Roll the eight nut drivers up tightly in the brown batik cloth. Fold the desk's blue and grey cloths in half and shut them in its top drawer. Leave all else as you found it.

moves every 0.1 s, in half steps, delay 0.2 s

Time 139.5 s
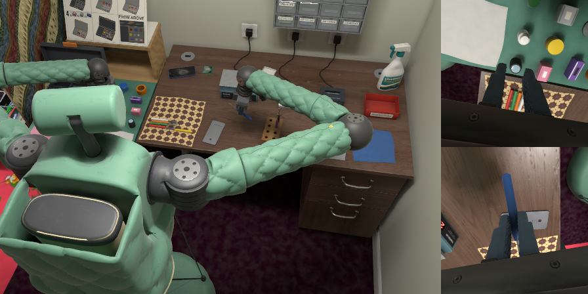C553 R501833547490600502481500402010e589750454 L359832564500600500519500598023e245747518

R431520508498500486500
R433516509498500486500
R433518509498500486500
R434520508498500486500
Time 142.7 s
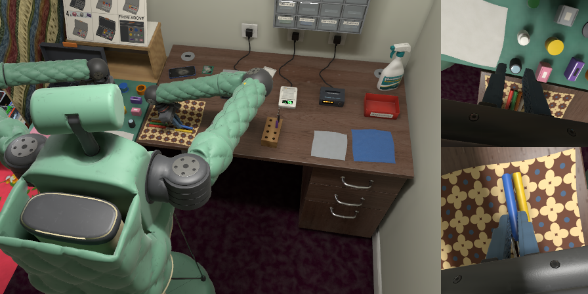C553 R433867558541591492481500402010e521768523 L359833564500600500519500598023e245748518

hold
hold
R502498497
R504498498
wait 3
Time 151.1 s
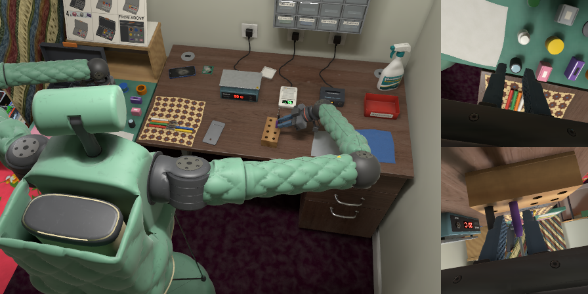C553 R547856547419557515482500402022e595767426 L359832564500600500519500598023e245748517

hold
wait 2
R497496498
R496496499
R496496499
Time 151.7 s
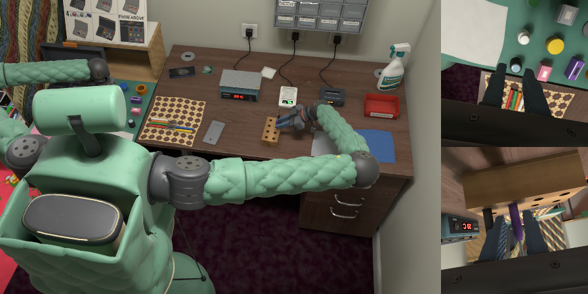C553 R546856547419557515482500402022e595767426 L359832564500600500519500598023e245748517

hold
hold
R498496496500500500477
R498496496500502500500
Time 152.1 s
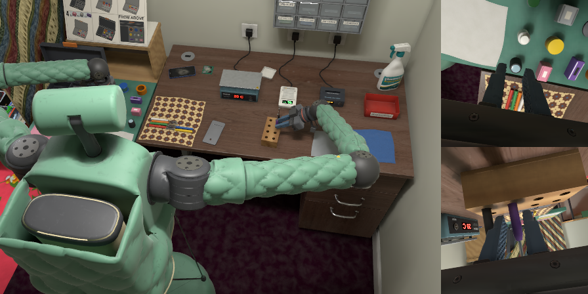C553 R545856548419557515482500402022e595767426 L359832564500600500519500598023e245748517

hold
hold
hold
hold
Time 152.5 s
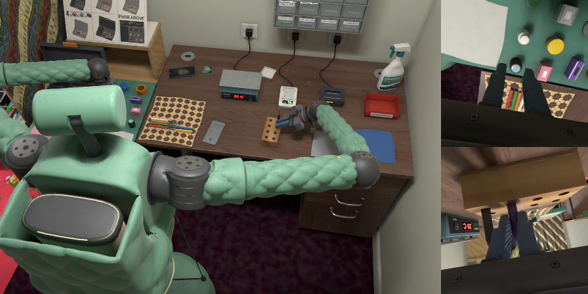C553 R545856547419557515481500402010e595767425 L359832564500600500519500598023e245748517

hold
R498484499
R498472499
R498468499
R497468498
R496468499
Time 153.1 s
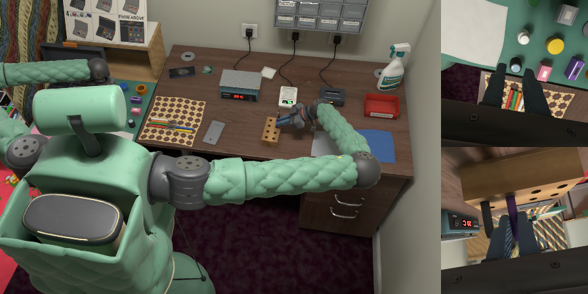C553 R545852547419557515481500402010e595766424 L359832564500600500519500598023e245748517

R497468500e500490510
R498468499
R498466499500500497500
R496462499498500486500
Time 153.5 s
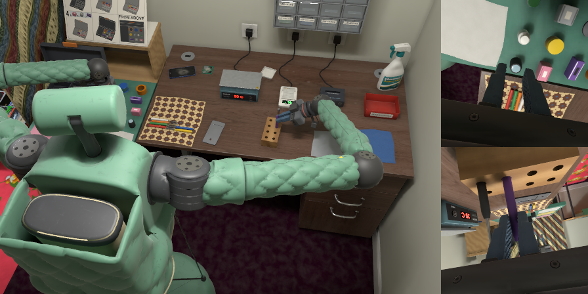C553 R545846547419557515481500402010e596763423 L359832564500600500519500598023e245748517

R496458499495500476500
R496456499495500471500
R494456498496500469500
R487458500496500469500
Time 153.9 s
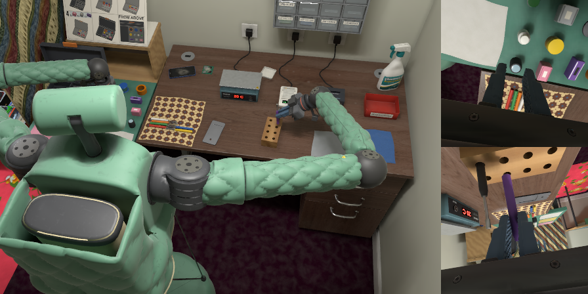C553 R545838547429569514481500402010e597758420 L359832564500600500519500598023e245748517

R479462501493498470500
R464470505493498470500
R451478508494500468500e494482548
R439484511493500467500
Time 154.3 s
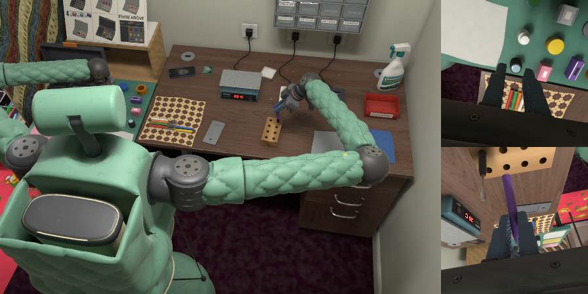C553 R539830548450586510481500402010e597753422 L359832564500600500518500598023e245748517

R432488511493500467500
R427494510494500465500
R430496510496500469500
R427504507495500476500
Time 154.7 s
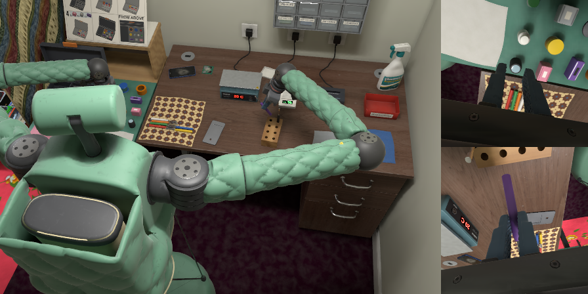C553 R526829551470595506481500402010e595750435 L359833564500600500519500598023e245748518

R430510507496500482500e475502579
R430514507496500485500e472502579
R428518506498500486500e470502580
R428520506498500486500e467506580
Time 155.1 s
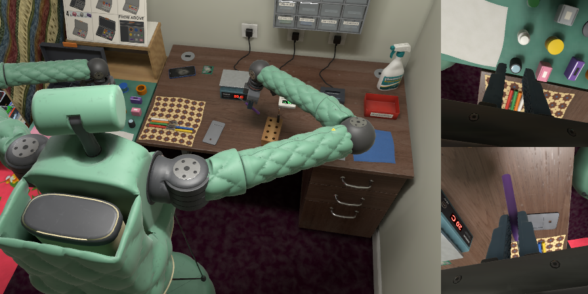C553 R511831553485599503481500402010e590750450 L359832564500600500519500598023e245748517

R431520505498500486500
R431518505498498486500
R434518505498498486500
R434518505496500485500
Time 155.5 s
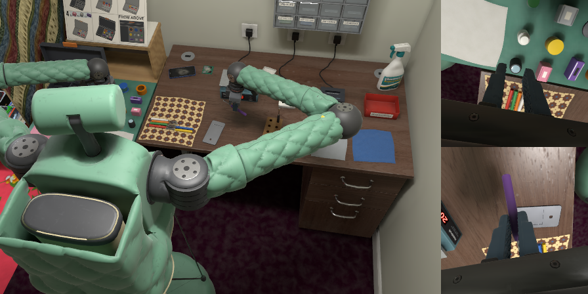C553 R495836555496600501482501402010e583751466 L359832564500600500519500598023e245748517

R432520504495500486500e446510584
R431520505498500486500e442512584
R432518506498500486500e440514580
R431520505498500486500e434514580
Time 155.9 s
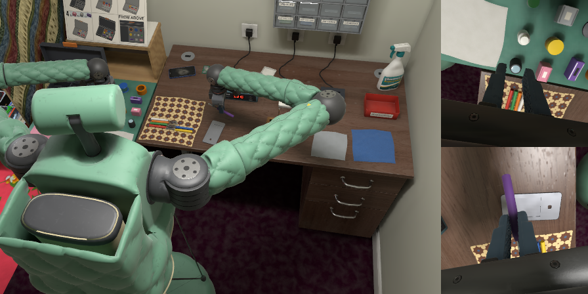C553 R480841556508600499482500402010e573753482 L359833564500600500519500598023e245748517

R434520505498500486500e432514576
R434520505498500486500e429516574
R434520505497500488500e427518570
R434518505497500488500e424516568
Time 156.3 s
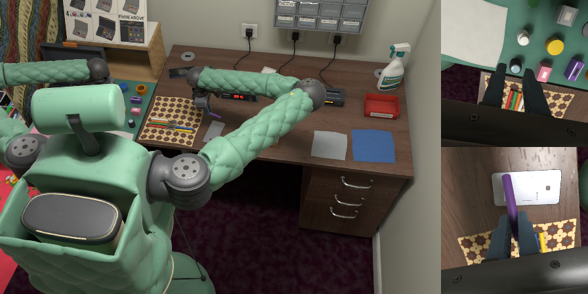C553 R465846558519598497482500402010e559755498 L359833564500600500519500598023e245748517

R434518505498500486500
R438520503498500486500
R442522504498500486500
R452520504498500489500
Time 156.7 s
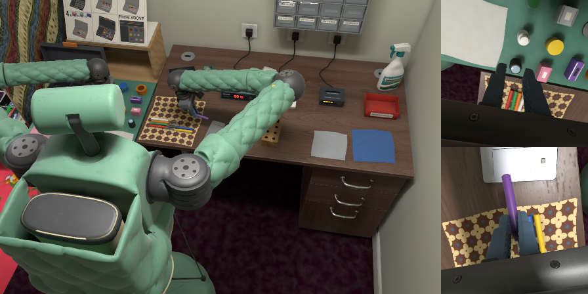C553 R450851559529596494482500402010e543758511 L359833564500600500519500598023e245748517

R459520504499500492500
R468524503499500492500
R473524502499500492500
R478522503499500492500
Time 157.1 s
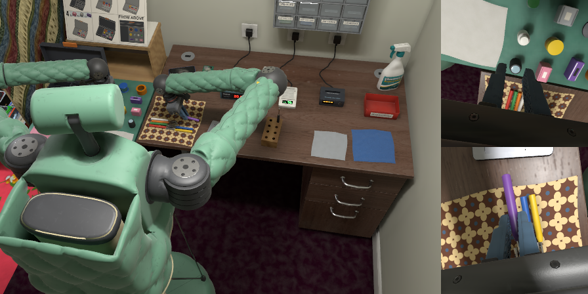C553 R440857561537593493481500402010e530762519 L359833564500600500519500598023e245748518

R479520501499498492500
R484518501e462512517
R492514501501500498500
R498512499
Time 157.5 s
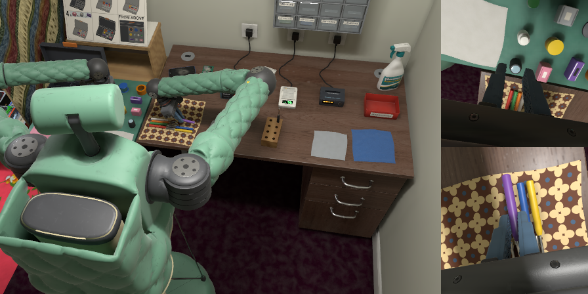C553 R435862562542590492482500402010e522765523 L359833564500600500519500598023e245748518

R502512497
R501512498
R500510497
R500508497
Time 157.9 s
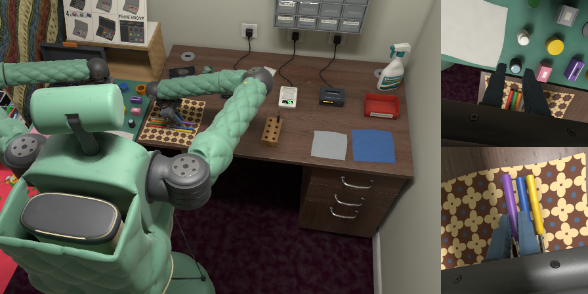C553 R435865562542590492482500402010e521767523 L359832564500600500519500598023e245748518

R501506498
R501504498
R501502498
R501500498
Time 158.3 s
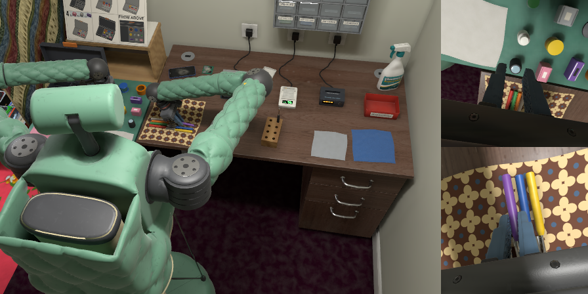C553 R435867562542590492482500402010e521768523 L359833564500600500518500598023e245748518

hold
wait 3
R502498497
R504498498
hold
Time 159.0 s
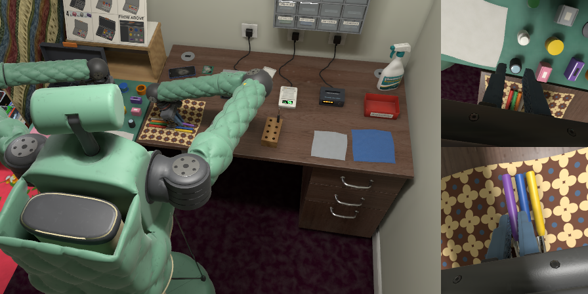C553 R435868562542590492482500402010e521768523 L359833564500600500519500598023e245748518

hold
hold
R501496498500500500512
hold
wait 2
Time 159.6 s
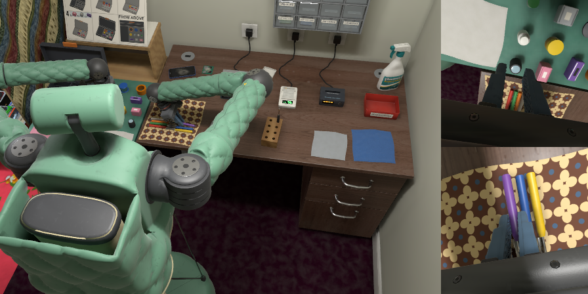C553 R435868562542590492482500402016e521768523 L359833564500600500519500598023e245748518

hold
hold
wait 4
R501494496
R501488496
